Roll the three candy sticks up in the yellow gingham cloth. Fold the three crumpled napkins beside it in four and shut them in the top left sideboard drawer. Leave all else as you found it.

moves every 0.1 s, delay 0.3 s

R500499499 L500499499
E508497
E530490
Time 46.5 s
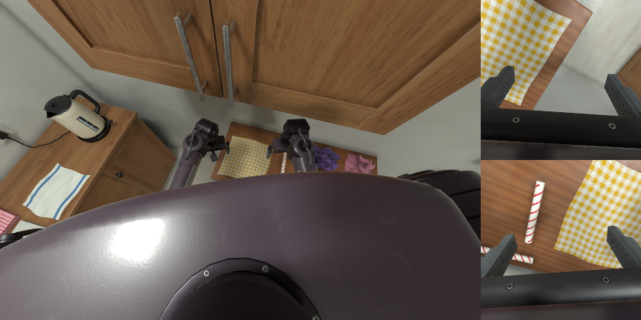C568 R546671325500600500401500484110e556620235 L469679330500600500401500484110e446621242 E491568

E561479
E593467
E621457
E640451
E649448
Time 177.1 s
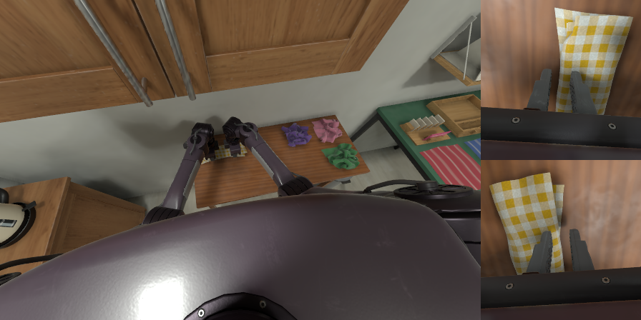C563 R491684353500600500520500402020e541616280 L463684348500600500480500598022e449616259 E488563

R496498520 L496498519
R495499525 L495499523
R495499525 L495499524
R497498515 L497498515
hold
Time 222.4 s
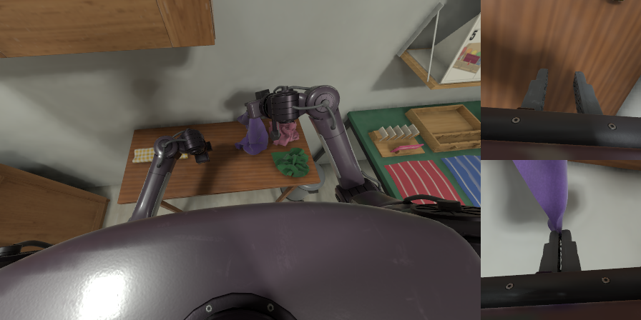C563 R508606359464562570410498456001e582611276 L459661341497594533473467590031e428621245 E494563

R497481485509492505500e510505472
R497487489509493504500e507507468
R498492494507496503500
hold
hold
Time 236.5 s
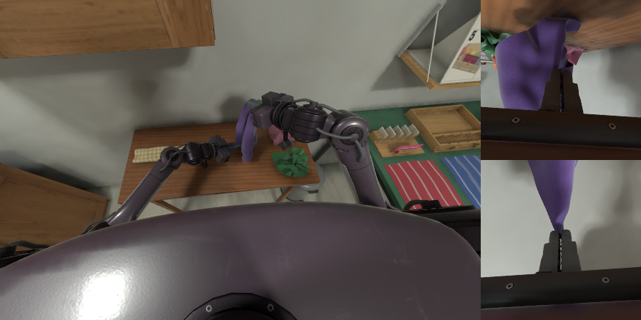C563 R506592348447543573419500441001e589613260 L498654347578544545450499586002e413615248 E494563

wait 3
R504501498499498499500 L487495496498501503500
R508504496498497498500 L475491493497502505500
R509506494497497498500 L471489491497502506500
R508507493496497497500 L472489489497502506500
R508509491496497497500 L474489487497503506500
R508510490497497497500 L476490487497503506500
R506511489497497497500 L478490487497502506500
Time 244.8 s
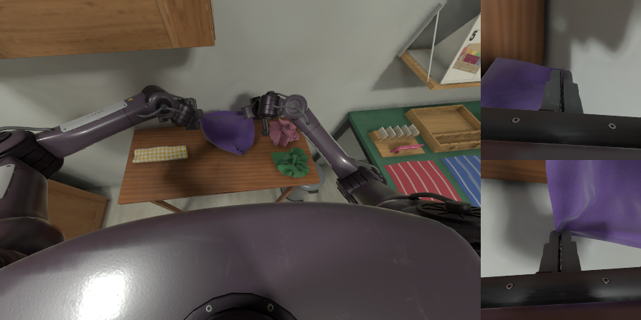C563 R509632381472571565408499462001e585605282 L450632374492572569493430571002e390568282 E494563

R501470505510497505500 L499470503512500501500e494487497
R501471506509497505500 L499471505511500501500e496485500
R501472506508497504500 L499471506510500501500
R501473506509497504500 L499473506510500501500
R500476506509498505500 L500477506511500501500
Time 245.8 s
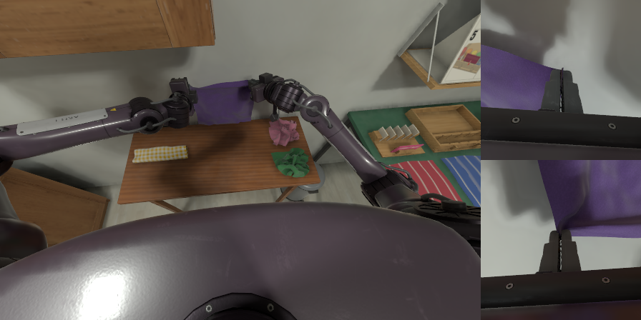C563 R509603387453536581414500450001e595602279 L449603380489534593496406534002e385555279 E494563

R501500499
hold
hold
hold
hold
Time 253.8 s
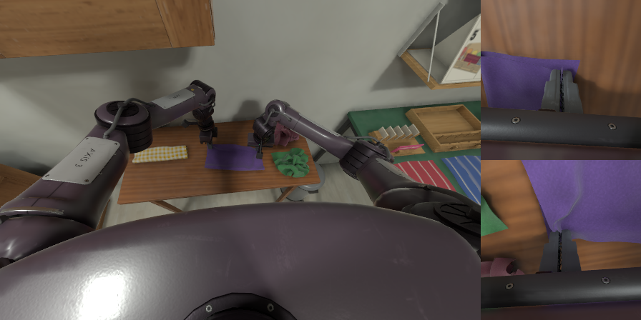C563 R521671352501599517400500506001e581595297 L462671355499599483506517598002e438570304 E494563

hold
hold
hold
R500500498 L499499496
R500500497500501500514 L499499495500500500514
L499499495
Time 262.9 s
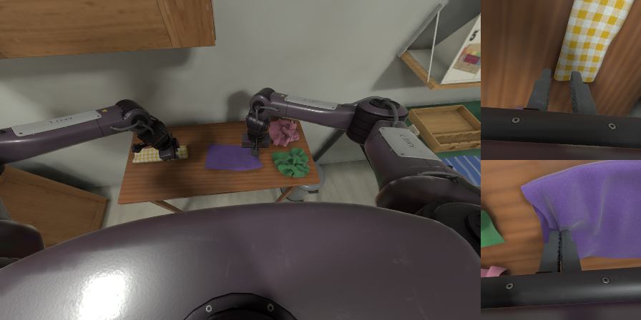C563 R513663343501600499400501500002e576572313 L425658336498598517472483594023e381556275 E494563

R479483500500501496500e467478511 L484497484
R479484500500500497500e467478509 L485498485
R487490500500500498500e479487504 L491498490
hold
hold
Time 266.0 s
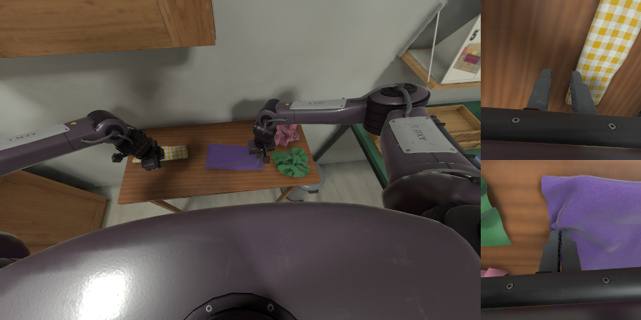C563 R521671342499600506402500481002e581565313 L415656327498598517472483594023e375554263 E494563

hold
hold
R501500500
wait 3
R501499499500500500514
hold
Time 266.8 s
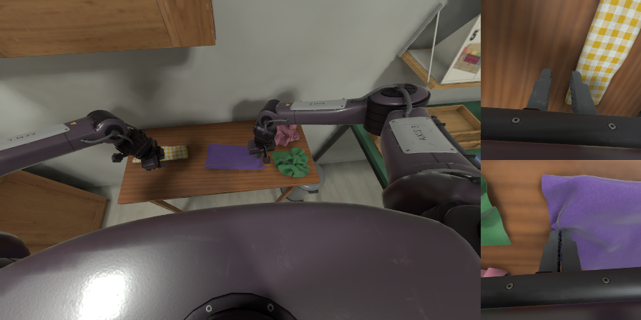C563 R521672343499600507402500481002e582565313 L415656327498598517472483594023e375554263 E494563

hold
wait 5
R502499499
hold
R504499500
R507499500
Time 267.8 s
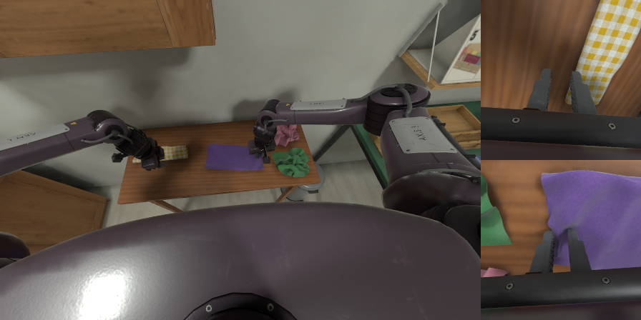C563 R521671343499600507402500481016e582565313 L415656327498598517472483594023e375554263 E494563

R509498500
R510496500
R509493500500500501504
R505488499
R503485499500500500508
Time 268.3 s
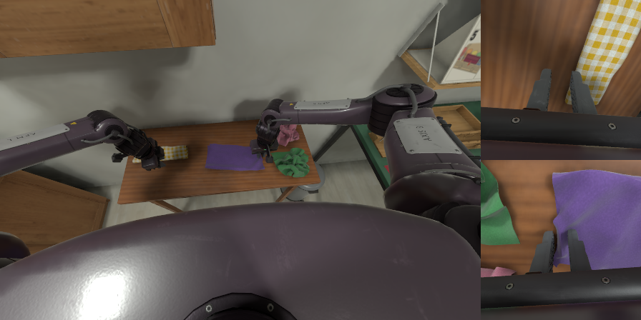C563 R525671343499600507402500481016e585564312 L415656327498598517472483594023e375554263 E494563

R501486499
R501490499499501500508
R499495499499503500500
R498498498499504499505
R496500498498503499500
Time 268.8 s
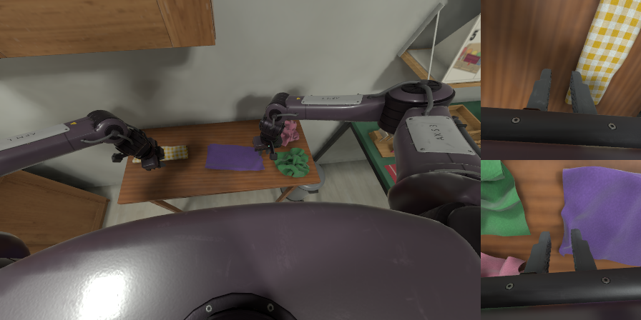C563 R526665343498600507402500481029e587562311 L415656327498598517472483594023e375554263 E494563

R493500498498503500505
R492499498499504500500
R494499498499503500500
hold
hold
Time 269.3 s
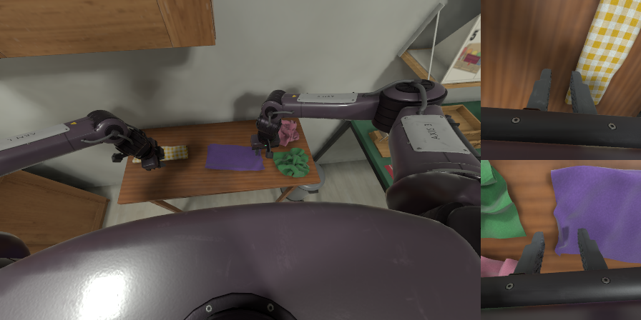C563 R524664343500600504401500487039e585562312 L415656327498598517472483594023e375554263 E494563

hold
R500506500500502501500
R500511500499503502503
R500513500498503502500e494506501
R500511500498503502504e495504501
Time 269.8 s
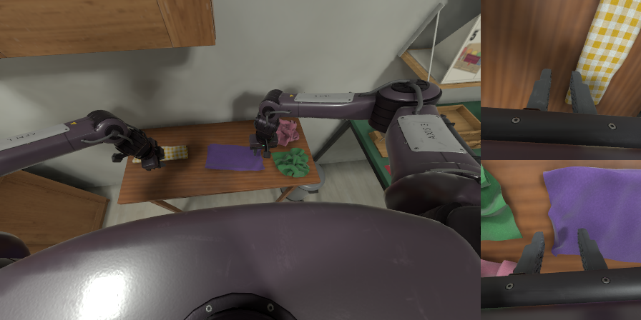C563 R522665343499600503400499490039e583563313 L415656327498598517472483594023e375554263 E494563

R500509500499503502500
R500508499499503502500
R500506499
R500505498
R501504499
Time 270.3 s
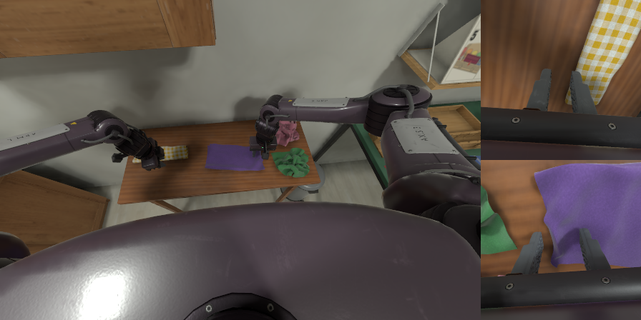C563 R522671343496600500400496496043e582566313 L415656327498598517472483594023e375554263 E494563

R501504499
R501503499
hold
hold
R500502499
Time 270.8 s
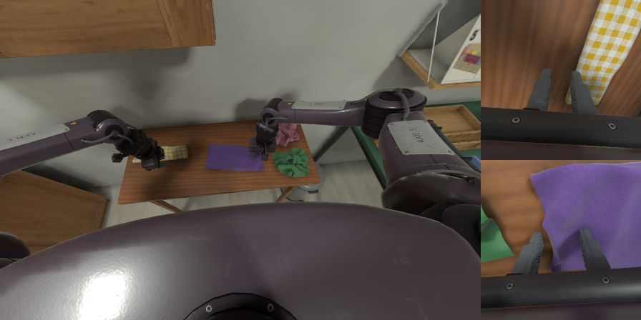C563 R522674343496600500400496497043e582568312 L415656327498598517472483594023e375554263 E494563

R500502499500500501495
hold
hold
hold
R498502499500500501495
hold
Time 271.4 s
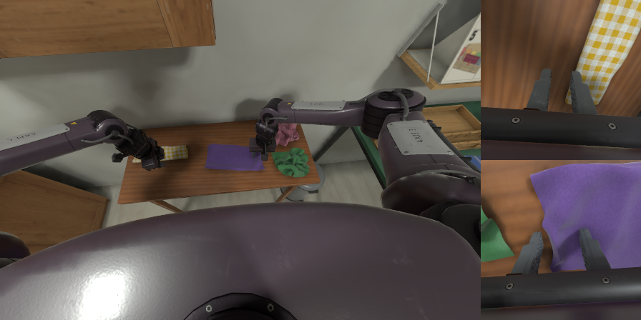C563 R522674343496600500400496497039e582568313 L415656327498598517472483594023e375554263 E494563

R495501499500500502495
R494501499
R495501498500499501495
R495501498
R496501498500500501495
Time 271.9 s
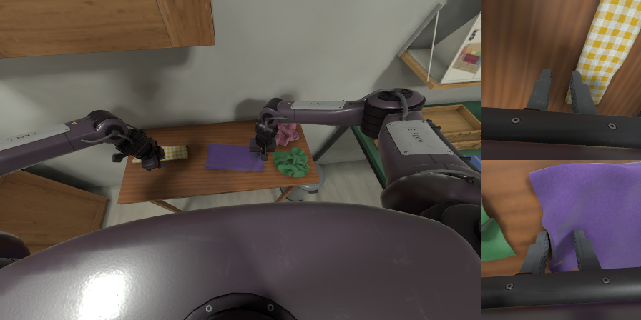C563 R521674343496600500400496497030e581568313 L415656327498598517472483594023e375554263 E494563

R496501498
R498501499500500501495
R498501499
R499501499500500500495
R499501499
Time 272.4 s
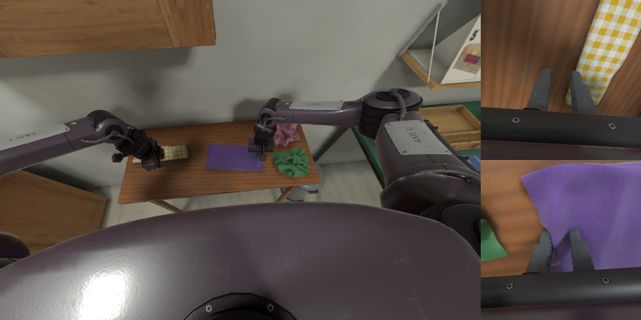C563 R519674343495600500400495496016e580568313 L415656327498598517472483594023e375554263 E494563

R499502498500500500497
R499502498
R499502498499500500497
R499502499
R498502499500500500500
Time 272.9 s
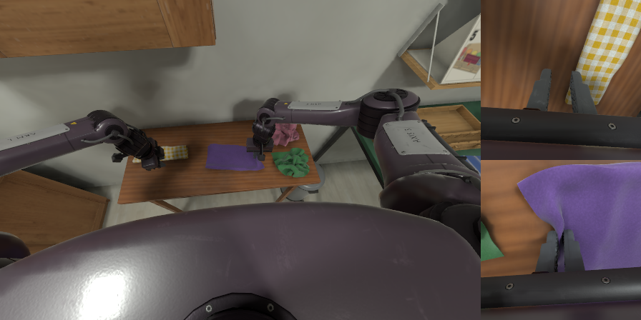C563 R518674343495600500400495496007e580568313 L415656327498598517472483594023e375554263 E494563

R498502498
R498502498
hold
R500502498
hold
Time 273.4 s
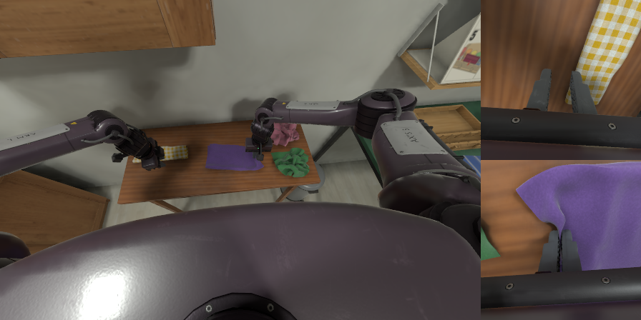C563 R517674343495600500400495496003e578569313 L415656327498598517472483594023e375554263 E494563

hold
R499495498
R498489499
R497485500500500499500 L500499499
R495485500
R493484500
R492485500500500499500e492492504
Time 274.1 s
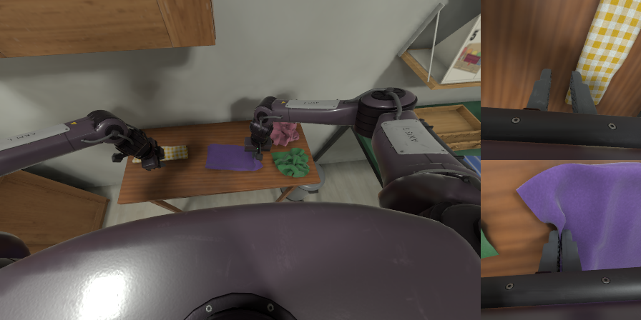C563 R516671343495600499400495496003e578567314 L415656327498598517472483594023e375554263 E494563

R491485500e490490505
R489485500500501499500
R486485500500501498500
R484485501500501498500
R481485500
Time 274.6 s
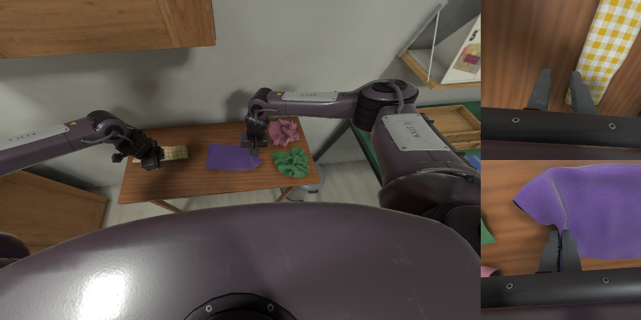C563 R511663343497600500400497496003e574563316 L415657327498598517472483594023e375554263 E494563

R481487500500501499500
R489491500
R497496499
hold
hold
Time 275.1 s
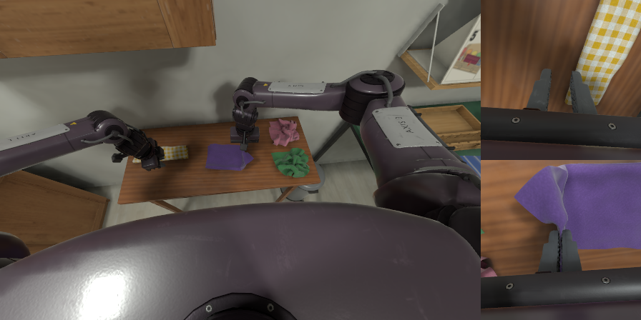C563 R502656344500600499400500498003e566561318 L415657327498598517472483594023e375554263 E494563

hold
hold
hold
hold
R490500500504500500500
R480500500507500500500
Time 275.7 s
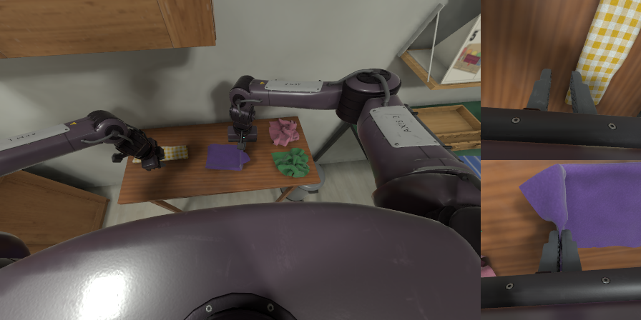C563 R501655344500600499400500498003e566561318 L415657327498598517472483594023e375554263 E494563

R476499500507501500500
R477499500508501500500
R478499500508501500500
R479500500507501500500
R480502500505500500500e479501499
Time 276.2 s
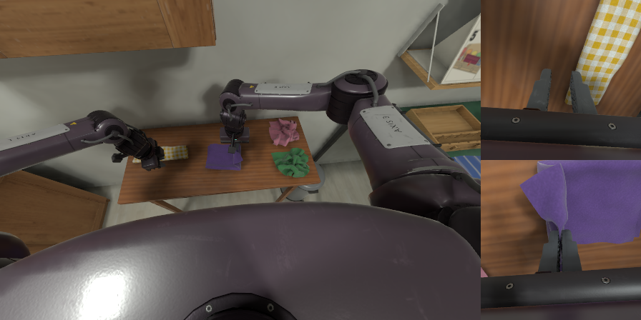C563 R491655345500599510400500499003e558562318 L415657327498598517472483594023e375554263 E494563

R480506500e477502498
R481510500e476505497
R482514499
R484514499
R486513499
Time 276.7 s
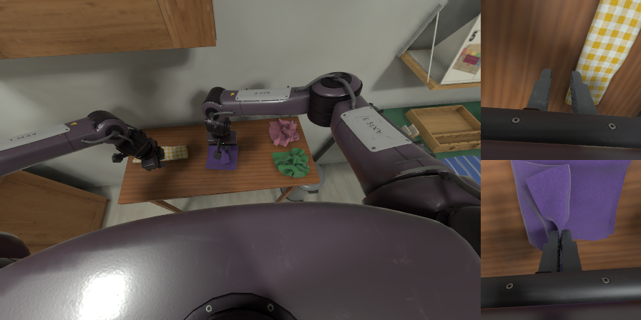C563 R480657345500598517400500500003e549563318 L415657327498598517472483594023e375554263 E494563

R489512499
R490511500
R491510500
R492509499
R493508499e490510493
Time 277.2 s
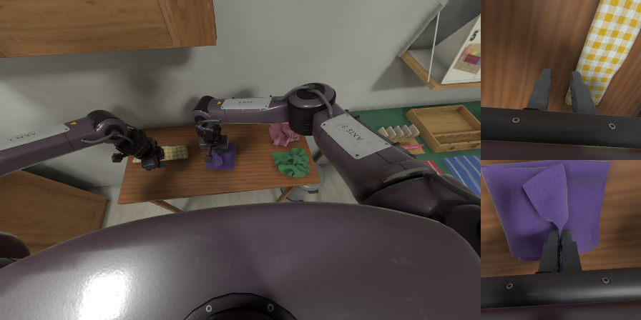C563 R472666345500598517400500500003e537568315 L416656327498598517472483594023e375554263 E494563

R496508499e492512493
R499504499
hold
R501499499
hold
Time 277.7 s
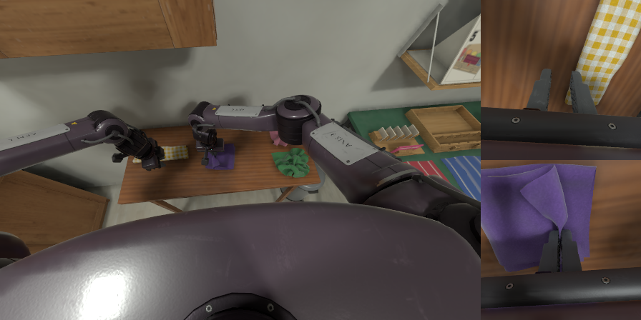C563 R468671345500599517400500500003e533572312 L416657327498598517472483594023e375554263 E494563

R501499499
R501499499500500500515
hold
hold
hold
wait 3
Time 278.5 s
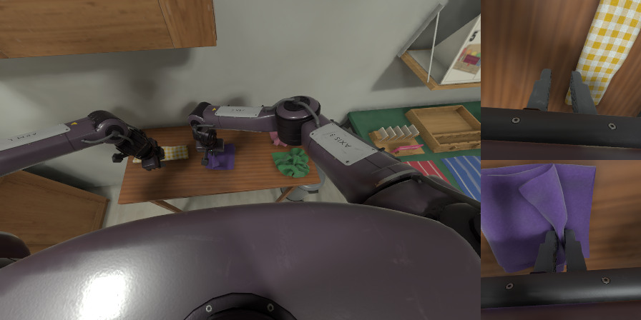C563 R468671345500598517400500500018e533573312 L416657327498598517472483594023e375554263 E494563

hold
R500499499
R499499499
R498499499
R496499499
R493499499
R489498499e487506492
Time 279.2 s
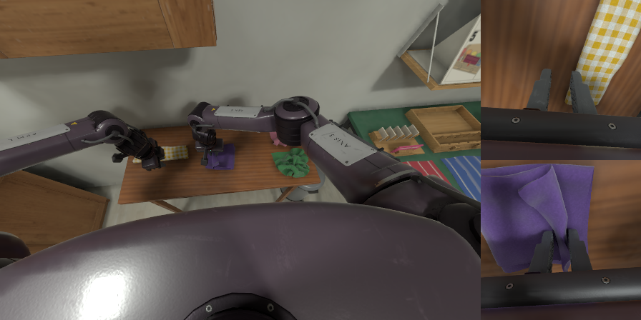C563 R467671345500598517400500500018e532573312 L416657327498598517472483594023e375554263 E494563

R487498499
R489498498
R490496499500500501503
R493495499
R497492499500500500504
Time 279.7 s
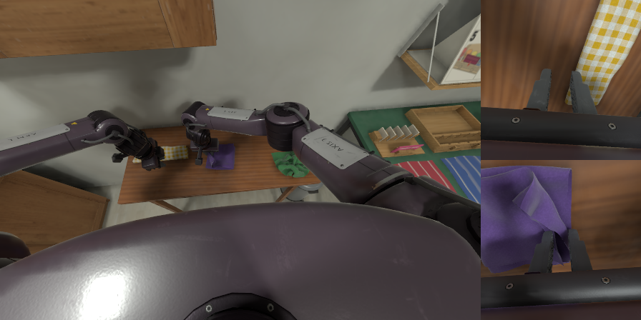C563 R462670345500599517400500500018e527574309 L416657327498598517472483594023e375554263 E494563

R498488498
R498484498500500500505
R499481497
R500481497
R501487498
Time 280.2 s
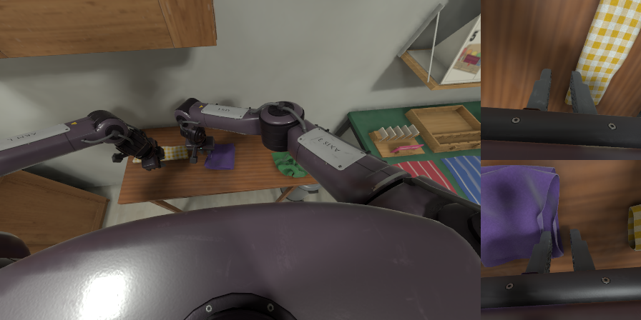C563 R458665345500599517400500500024e523572308 L416657327498598517472483594023e375554263 E494563

hold
hold
hold
hold
hold
hold
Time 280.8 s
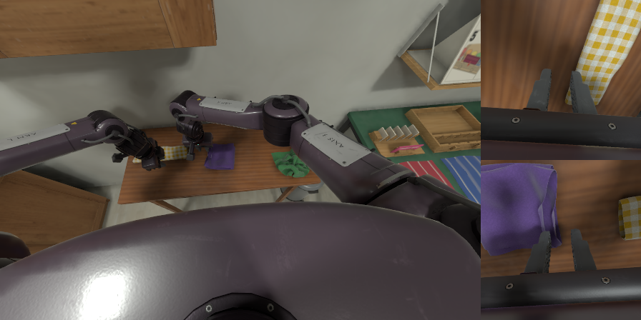C563 R458660345500599517400500500024e524570309 L416657327498598517472483594023e375554263 E494563

R502499498
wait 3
E506498
E524492
E551483
E581472
E610462
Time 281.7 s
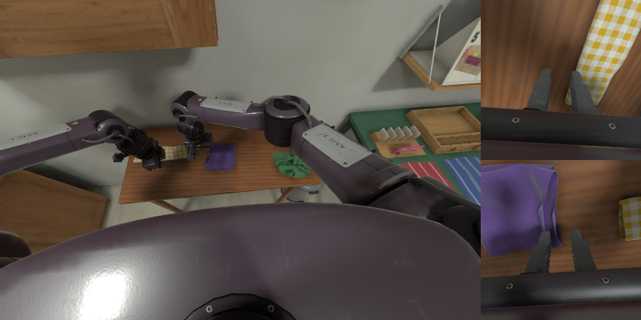C562 R461660346501599517400500503024e527570309 L418657329498598517475483595023e376554267 E496562

E633454
E650449
E658446
E658446
E651448
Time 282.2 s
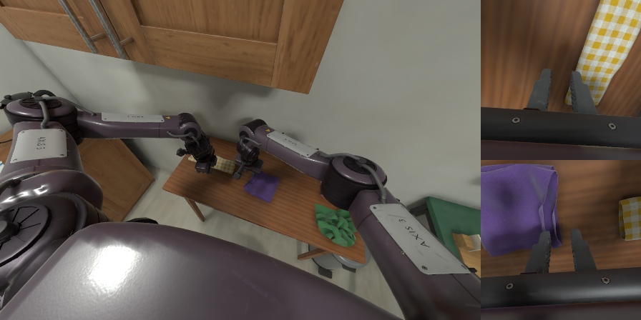C551 R530663345510599514419500559024e563573277 L485660355509598515533483593023e415558327 E530551

E635453
E612461
E584471
E552482
hold
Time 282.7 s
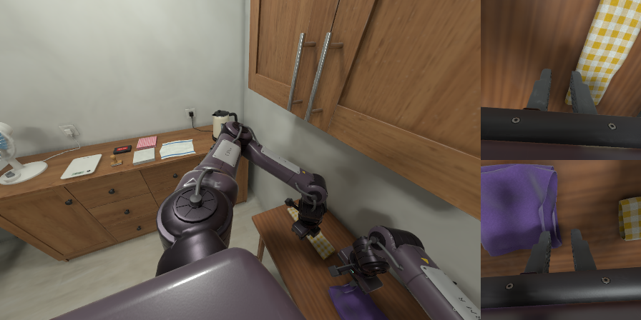C535 R601669286517599502485500599024e577579215 L578665325517598505589483541023e509563356 E576535

hold
hold
hold
hold
hold
